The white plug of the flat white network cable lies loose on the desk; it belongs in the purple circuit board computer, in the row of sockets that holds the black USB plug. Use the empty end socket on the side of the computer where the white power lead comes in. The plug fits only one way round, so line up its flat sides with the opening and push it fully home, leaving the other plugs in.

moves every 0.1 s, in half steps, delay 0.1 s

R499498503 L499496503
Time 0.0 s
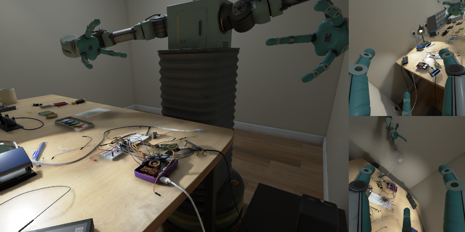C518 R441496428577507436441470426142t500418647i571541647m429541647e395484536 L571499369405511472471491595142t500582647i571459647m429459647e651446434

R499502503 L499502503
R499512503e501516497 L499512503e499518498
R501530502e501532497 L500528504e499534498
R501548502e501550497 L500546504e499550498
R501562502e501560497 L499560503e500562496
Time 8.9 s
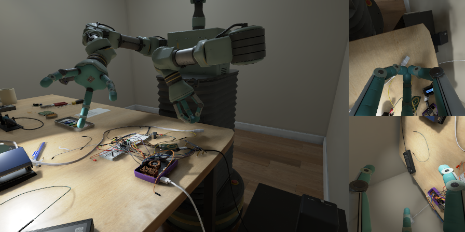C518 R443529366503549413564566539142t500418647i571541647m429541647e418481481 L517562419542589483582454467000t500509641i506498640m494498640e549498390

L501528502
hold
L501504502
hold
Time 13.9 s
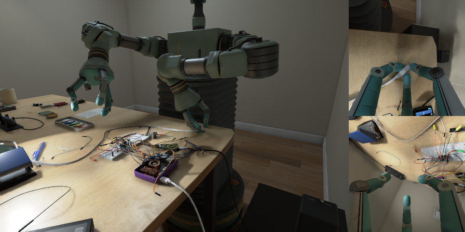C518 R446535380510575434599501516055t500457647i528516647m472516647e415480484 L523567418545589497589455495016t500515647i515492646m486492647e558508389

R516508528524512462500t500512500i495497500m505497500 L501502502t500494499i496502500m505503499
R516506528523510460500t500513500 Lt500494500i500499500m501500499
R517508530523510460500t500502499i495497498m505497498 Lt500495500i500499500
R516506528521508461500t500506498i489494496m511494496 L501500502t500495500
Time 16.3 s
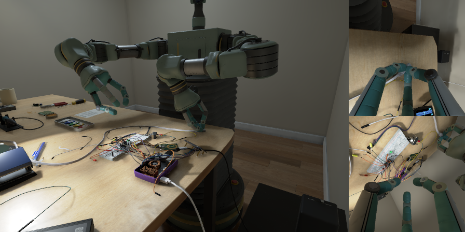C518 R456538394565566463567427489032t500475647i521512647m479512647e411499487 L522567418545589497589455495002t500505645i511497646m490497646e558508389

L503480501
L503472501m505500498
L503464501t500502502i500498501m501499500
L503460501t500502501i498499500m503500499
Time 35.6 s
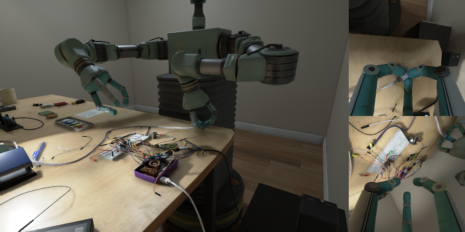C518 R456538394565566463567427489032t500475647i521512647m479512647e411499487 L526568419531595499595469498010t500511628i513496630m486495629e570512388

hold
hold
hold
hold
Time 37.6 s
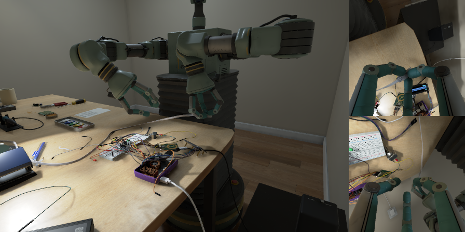C518 R481543406571569511561431540032t500475647i521512647m479512647e429497469 L527554407525596488586473457010t500511628i513496630m486495629e577495387

R549508523497460504500 L502490477501528502500
R550506525497458504500 L503492479501526502500
R552506524499458503500 L502494481498524501500
R550506525499458503500 L500496482499522503500
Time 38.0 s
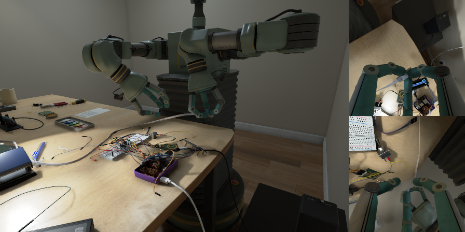C518 R489545409565571528550433555032t500475647i521512647m479512647e439496462 L528553403522596485577473443010t500511628i513496630m486495629e580492387

R550508525499460503500 L501496484499520503500
R547506524497462504500 L503496488501518502500
R536504518497472504500 L501496493
hold
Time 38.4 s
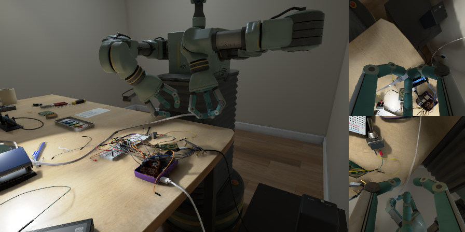C518 R497547413556572540538434565032t500475647i521512647m479512647e448495457 L528553400519597482571474435010t500511628i513496630m486496629e583491387

hold
R501498506500498500500
L499498503
hold
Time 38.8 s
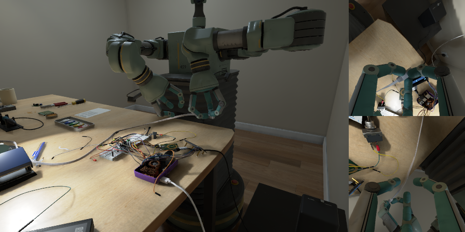C518 R499547414553573543535435567032t500475647i521512647m479512647e450495457 L528553399518597482570474433010t500511628i513496630m486496629e583491387

hold
hold
R520510510498490496500
R537522517495482494500t500502499i499499499m501499499
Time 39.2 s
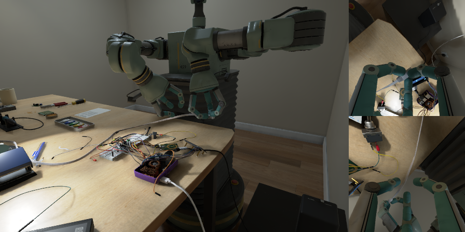C518 R499547414553573543535435567032t500475647i521512647m479512647e450495457 L528553399518597482570474433010t500511628i513496630m486496629e583491387

R544532521495482494500t500502500i499499500m501499500
R535530523t500504500i497498500m503498500
R524524522t500503499i496498499m504498499
R515518517t500502500i498499500m502499500
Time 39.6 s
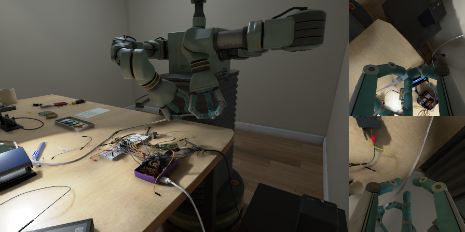C518 R505552416552572546527435571026t500479647i518511646m482511646e452498456 L528553399518597482570474433010t500511628i513496630m486496629e583491387

R511510513t500505498i495497498m505497498
R506504508t500499500i501500500m499500500
Rt500504499i494497498m506497498
Rt500502501i499499501m501499501
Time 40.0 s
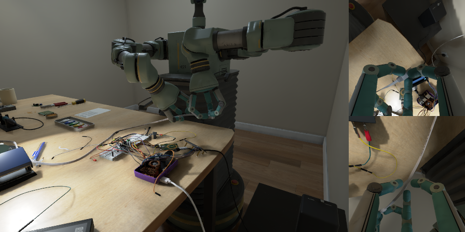C518 R506554418552572546527435571021t500481646i516509645m484509645e451499456 L528553399518597482570474433010t500511628i513496630m486496629e583491387

Ri498499501m502499501
Rt500503501i498499501m502499501
Rt500504501i497498501m503498501
Rt500505500i496498500m504498500
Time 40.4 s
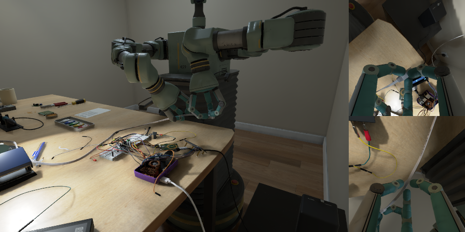C518 R506554418552572546527435571013t500485647i513507647m487507647e451499456 L528553399518597482570474433010t500511628i513496630m486496629e583491387

Rt500505500i496498500m504498500
Rt500506500i495497500m505497500
Rt500506500
Rt500507499i494497499m506496499
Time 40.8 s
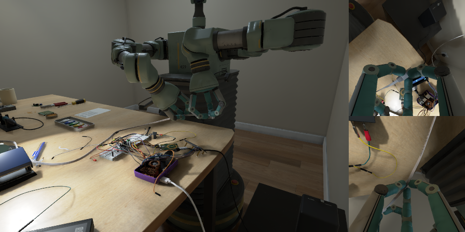C518 R506554418552572546527435571007t500489648i511506648m489506648e451499456 L528553399518597482570474433010t500511628i513496630m486496629e583491387

Rt500508498i493496498m507496498
Rt500504498i496497498m504497498
Rt500510495i489494494m511493494
Rt500515492i483490489m517489489
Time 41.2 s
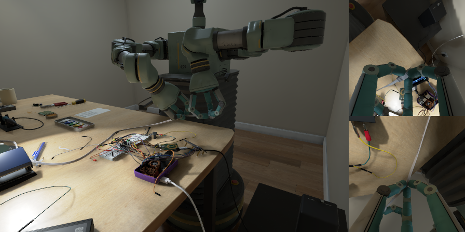C518 R506554418552572546527435571005t500491649i510506649m490506649e451499456 L528553399518597482570474433010t500511628i513496630m486496629e583491387

Rt500518490i479488486m521487486
hold
hold
Rm517488488
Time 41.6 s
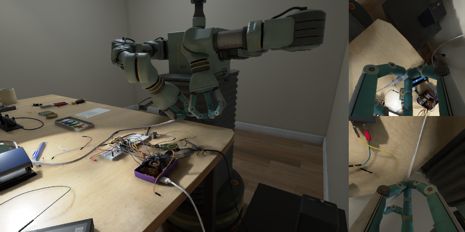C518 R506554418552572546527435571001t500492648i509506648m495505647e451499456 L528553399518597482570474433010t500511628i513496630m486496629e583491387

hold
R498498505
hold
hold
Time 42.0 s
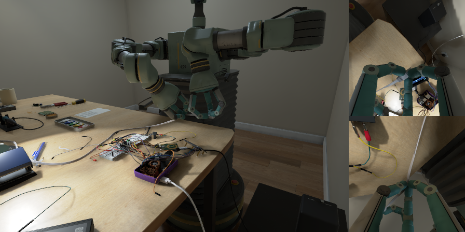C518 R506554418552572546527435571001t500492648i509506648m498506646e451499456 L528553399518597482570474433010t500511628i513496630m486496629e583491387

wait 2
Lt500503501i496499498m505499498
Lt500508503i502496501m499496501
Lt500511504i506493503m495494503
Lt500509503i507494503m494494503
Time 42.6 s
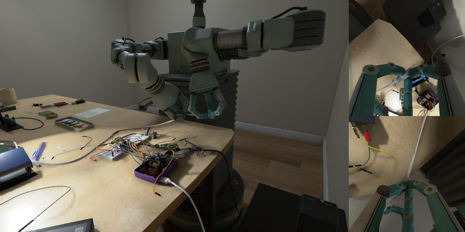C518 R506554418552572546527435571001t500492648i509506648m498506646e451499456 L528553399518597482570474433013t500514629i513494630m486494630e583491387

hold
hold
Li501500500
L500492500t500502500i501499500m498499500
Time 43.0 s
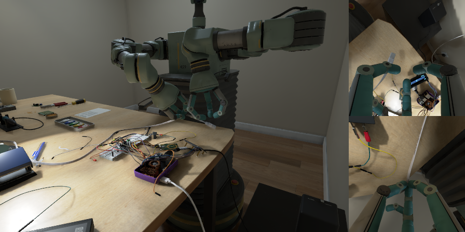C518 R506554418552572546527435571000t500492648i509506648m498506646e451499456 L528553399518597482570474433030t500523632i520488633m481489633e583491387

L501470484501500502500
L500444462504500505500t500503500i503498500m497498500
L489436436506498508500
L480442423510498511500
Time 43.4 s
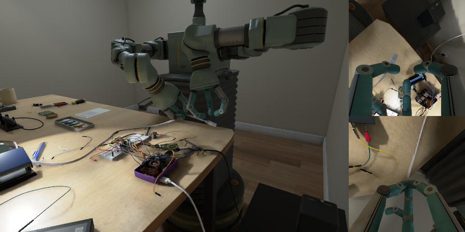C518 R506554418552572546527435571000t500492648i509506648m498506646e451499456 L528550397518597483570475433033t500525632i521488633m479488633e584489388

L479462439
L487478464
hold
hold
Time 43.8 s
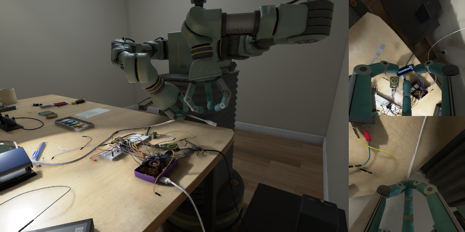C518 R506554418552572546527435571000t500492648i509506648m498506646e451499456 L525543387513598488572482433037t500526632i523487633m477487633e587486388

hold
hold
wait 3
L497498504
hold
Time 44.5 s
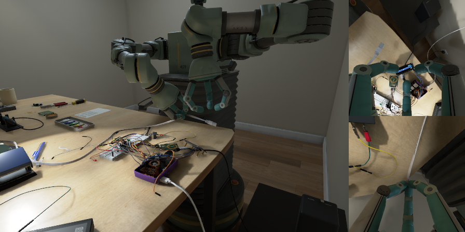C518 R506554418552572546527435571000t500492648i509506648m498506646e451499456 L525542386513598487572482433037t500526632i523487633m477487633e587485388

hold
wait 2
Lt500504502i503498502m497498502
Lt500523509i520489510m480489510
Lt500554508i547473510m453473510
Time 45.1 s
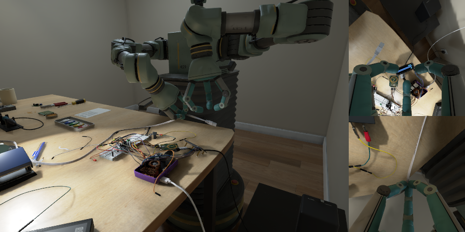C518 R506554418552572546527435571000t500492648i509506648m498506646e451499456 L525543386513598487572482433038t500527633i524486633m477486633e587485388

Lt500569496i562464496m437464496
Lt500558486i553469485m447469485
Lt500532485
Lm488493491
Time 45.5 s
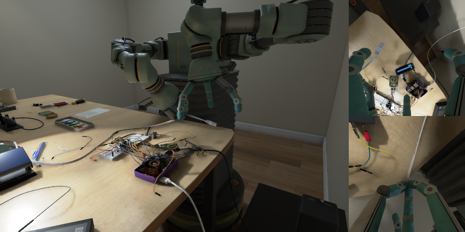C518 R506554418552572546527435571000t500492648i509506648m498506646e451499456 L525543386513598487572482433142t500597635i583452638m417452638e586485388

hold
Lt500501499
R504496500501508502500 L497496488501500502500t500491508i492505505m509505506
R515492495501522502500 L487492464502498504500t500487511i489507508m511507509
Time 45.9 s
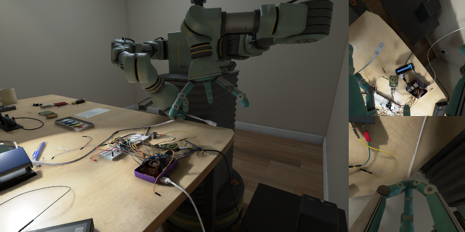C518 R506554418552572546527435571000t500492648i509506648m498506646e451499456 L525543386513598487572482433142t500608627i595445629m405445629e587485388

R523490489500534504500 L478490442504498505500t500488510i490506507m511507508
R528488484500544504500 L471490427505498506500t500495504i491505507m509505507
R529486482501548506500 L468494424505498506500t500495503i495503504
R528486480501550506500 L464498426505498506500t500498501i497501502m503502502
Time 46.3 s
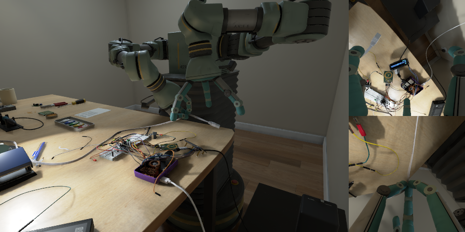C518 R510553415557574536541436565000t500492648i509506648m498506646e448500458 L521542377511599490573485433142t500596638i583452638m418452639e585485388

R526488481500550504500 L462502430503498507500t500493503i493504503m508505504
R524488480500550504500 L461506432503498507500t500499500i497502502m503502502
R522490481502550504500 L459510438503498507500t500496502i492505504m508505504
R521490479502550504500 L459512442503498505500t500493504i487508506m513507506
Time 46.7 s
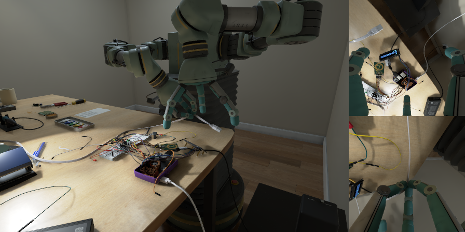C518 R514552411563575520559437551000t500492648i509506648m498506646e442501460 L515543366507600493574490434142t500591640i577455641m423456642e580486388

R519492480502550504500 L459514447503498505500t500490504i485509506m516509506
R519492480500550504500 L459516451503498507500t500501501i505497499m495497498
R516494479501548506500 L459518457505498506500t500508497i513492495m486492494
R515494480501548506500 L462520463505498506500i513492494
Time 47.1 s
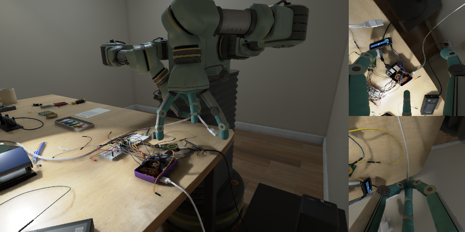C518 R517551407564577503572439532000t500492648i509506648m498506646e439501462 L508545357504600496575494434142t500586644i571459646m431460646e572488387

R513498480501548506500 L465518468505498506500m493496496
R510498480500550504500 L469518473503498507500
R508500480500550504500 L476514483503498505500
R506502479500550504500 L485506492
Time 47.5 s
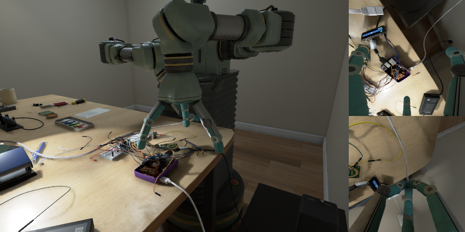C518 R519551402559579485581442509000t500492648i509505648m498506646e437498463 L502549351501600500576499435142t500593640i580454641m420454641e563491387

R506504479502550504500
R504506480502550504500 L498498501
R502508481500550504500
R500510482501550506500
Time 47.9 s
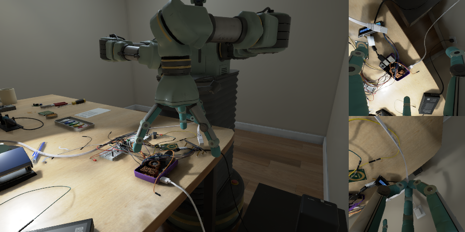C518 R519552398552581473582443489000t500492648i509505648m498506646e438496463 L502550351500600500576500435142t500593640i580454641m420454641e562492388

R499512480501550506500
R498514481501550506500
R497518484501548506500e519544489 Le492500502
R494520483501548506500e517608494
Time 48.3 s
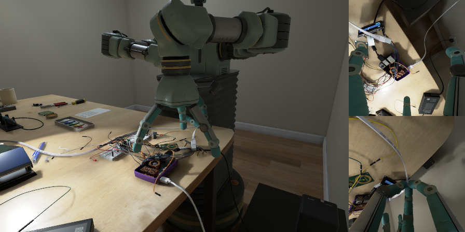C518 R519555394540583460578447468000t500492648i509505648m498506646e441492461 L502550350500600500576500435142t500593640i580454641m420454641e562492388

R493518486502542504500e518624496
R490510489e513592500
hold
R496500502498506501500
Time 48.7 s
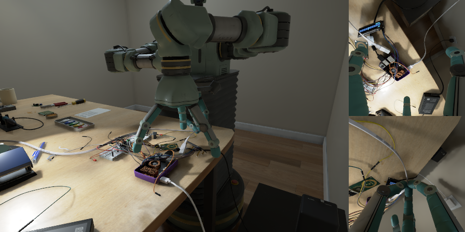C518 R518558392530584454571448452000t500492648i509505648m498506646e443507460 L501550350500600500576500435142t500593640i580454641m420454641e562491388

R499496503
hold
hold
hold
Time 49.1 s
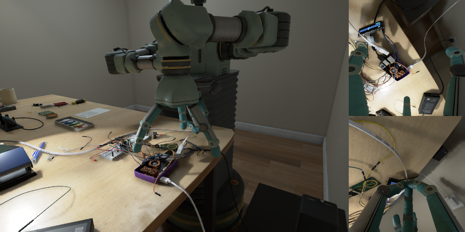C518 R517558392529584453570448451000t500492648i509505648m499506646e443509460 L501550351500600500576500435142t500593640i580454641m420454641e562491388

hold
hold
R502500499500504500500e508516498 L500508504
R504502498498508501500e514530497 L500518504
R505504496498512501500e518546500 L502528504
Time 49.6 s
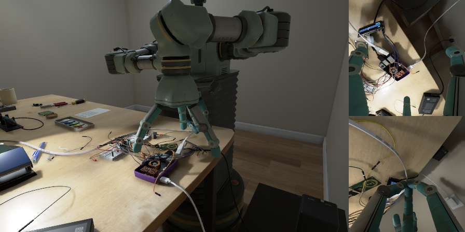C518 R517558391529584453570448451000t500492648i509505648m499506646e443509460 L501550351500600500576500435142t500593640i580454641m420454641e562491388

R504506494496514502500e523546498 L501530502
R502508495496516502500e522550500 L502532504
R502512495496516502500e524546499 L499532503
R502514495496516502500e525548501 L500532504
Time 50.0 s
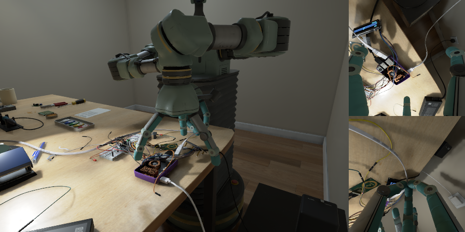C518 R518559390525583450567448447000t500492648i509505648m499506646e446516460 L502555350500600500576500435142t500593640i580454641m420454641e562494387

R505512496496514502500e527544500 L500530504
R503510496496510502500e521534501 L500520504
Re513520500
hold
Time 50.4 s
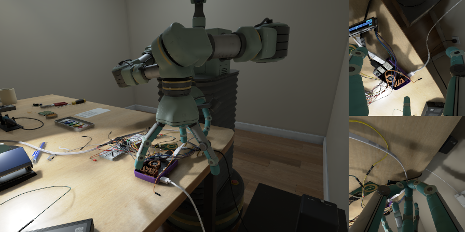C518 R518562389520583447563448442000t500492648i509505648m499506646e450523460 L502560351500600500576500435142t500593640i580454641m420454641e562498387

R499498503500502500500
hold
hold
hold
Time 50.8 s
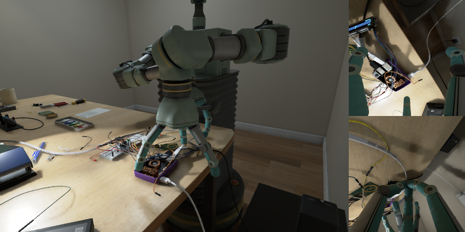C518 R518562389519583447563448442000t500492648i509505648m499506646e450523460 L502561351500600500576500435142t500593640i580454641m420454641e562498387

hold
R497498499 L498502501502500499500t500496502i497502502m503502502
R496498495501498502500 L498506501505500496500t500494503i495503503m505503503
R494500492 L496512500506502495500t500495503i497502502m503502502
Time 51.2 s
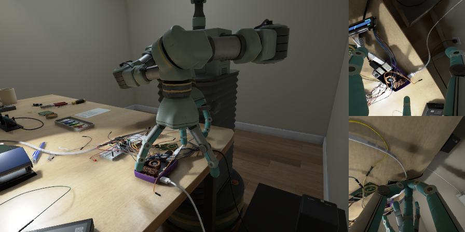C518 R518562389519583447562448441000t500492648i509505648m499506646e450523460 L502561351500600500576500435142t500591642i579454641m421455641e562498387

R494500492 L494512501508502494500t500496503i496502503m504502503
R494500492 L496514500508502494500t500502499i500501500m499500500
R494500492 L496512500508502494500t500496501i493504503m507504503
R495500494 L496512500505502493500t500499501i499501501m501501501
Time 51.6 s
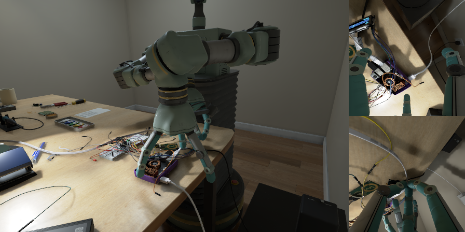C518 R517563387519583448563449442000t500492648i509505648m499506646e451523460 L501564350504600505576500435142t500587644i574457644m425457644e556499388

R496500495 L496510502505502496500t500496502i494503503m507504503
R497498499501500502500 L498506501503500496500t500501500i502499500m498499500
hold
L500498504m497498499
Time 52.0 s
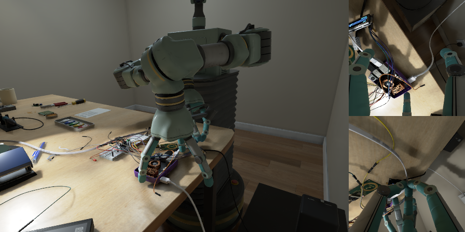C518 R516563386518583448564449442000t500492648i509505648m499506646e451523460 L500566350506600508575500434142t500585645i572458646m428458646e552500389

hold
hold
hold
hold
hold
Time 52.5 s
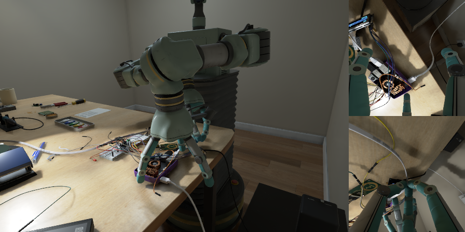C518 R516563386518584448564450442000t500492648i509505648m499506646e451523460 L500566350507599508575500434142t500586645i574457645m426457645e552500389

R500498500 L502496504
R500496500
hold
L502496504
hold
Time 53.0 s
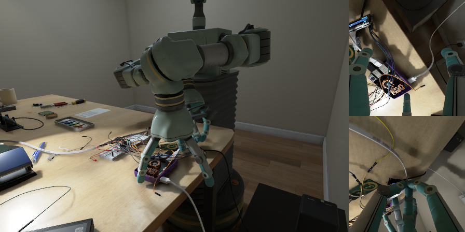C518 R516563385518584448564450442000t500492648i509505648m499506646e451523460 L500566350507599508575500434142t500586645i574457645m426457645e552500389

hold
L500498504t500498501i499501501m501501501
L499498507498498501500t500495502i498501501m502501501
L497500508t500492503i493504503m507504503
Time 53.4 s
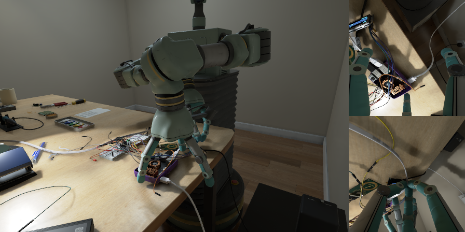C518 R516563385518584448564450442000t500492648i509505648m499506646e451523460 L501566350507599508575500434142t500585645i574458645m426458645e552500389

L495498509t500496501i495503501m505503501
Li496502502m505502502
L495496507t500498501i495503502m505503502
hold
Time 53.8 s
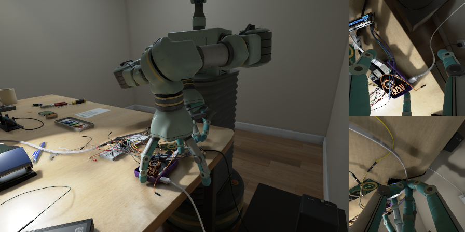C518 R516563385518584448564450442000t500492648i509505648m499506646e451523460 L500566351506600507576500435142t500580647i568461647m432461647e552500389

Lt500497501i495503501m505503501
Lm505502501
Lt500498500i497501500
Lt500498500i498501500m503501500
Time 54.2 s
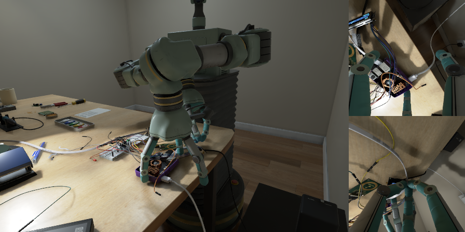C518 R516563385518584448564450442000t500492648i509505648m499506646e451523460 L499566351506600507576500435132t500576648i563464649m436464649e552500389

Lt500498500i498501500m504501500
Lt500498500i498501500m504501500
Lt500497500i498501500m504501500
Lt500497500i498501500m504501500
